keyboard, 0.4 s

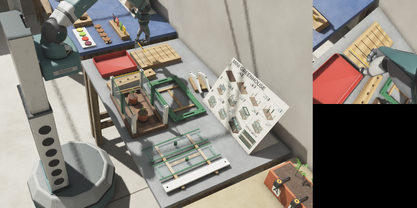R -67 1082 1713, -53 80 -29, 70 60 38, 8, tips 16 45 123, 22 69 93, 5 68 99. Base. Camera 1233, 3 68 73, 100 -5 0

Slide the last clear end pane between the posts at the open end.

> d2 f42
